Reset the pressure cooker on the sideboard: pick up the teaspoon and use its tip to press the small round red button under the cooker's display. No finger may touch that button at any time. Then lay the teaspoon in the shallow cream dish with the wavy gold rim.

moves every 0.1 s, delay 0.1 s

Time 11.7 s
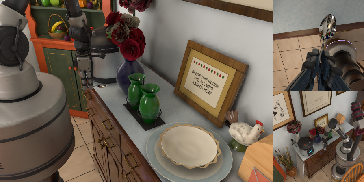C532 R437633478500600501509501400006e425490461

R535498457499509500500
R535498457499509500500
R535499456499509499500
R534499456499509499500
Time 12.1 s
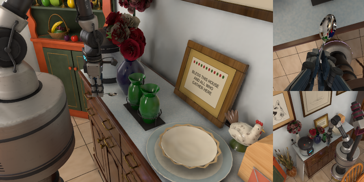C532 R452633460500600500495500400006e436489448

R533499455500509499500
R534498455500509499500
R534499455499509500500
R534499456499509500500
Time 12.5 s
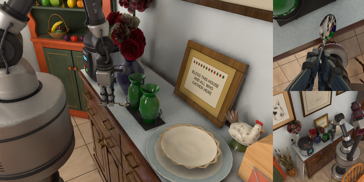C532 R466632441500600501482501402006e444489433

R535500457499509499500
R537500458499509499500
R540501461499510500500
R544501464499510500500
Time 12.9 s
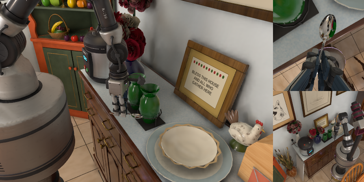C532 R481632424500600501469501405006e450492420

R546502466499509500500
R548502469499509499500
R549503473499510499500
R551504477499510499500
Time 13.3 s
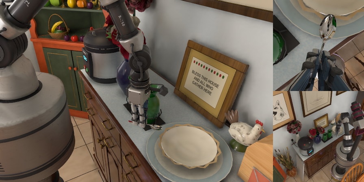C532 R500633411500600501456501410006e457499412

R553504480499509500500
R553504481499509500500
R551504482500509499500
R547504484500508498500
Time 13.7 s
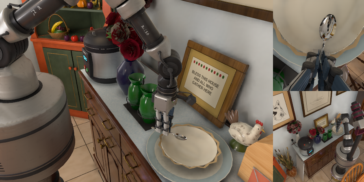C532 R520634404499600500445499416006e464508409

R541504486500507499500
R531503490500505499500
R520502494500503499500
R509500497
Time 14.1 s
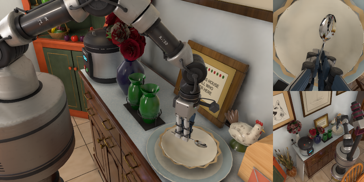C532 R536636398500600500438500422006e471522405

hold
R500500500
hold
R500501501
R500506501
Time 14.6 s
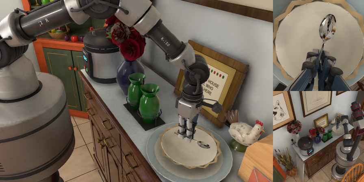C532 R536636398500600500438500422006e471522405

R500513500
R500520500
R500524500
R500520501
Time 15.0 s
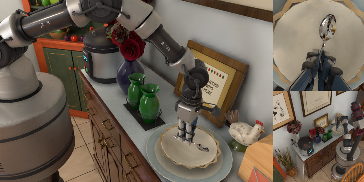C532 R536642398500600500438500422006e473527405

R500514501
hold
R500502500
hold
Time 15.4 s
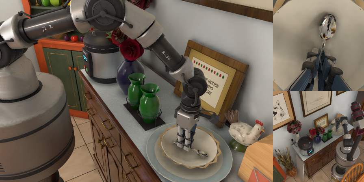C532 R536647398500600500438500422007e474530405

hold
R500501500500501500515
hold
hold
hold
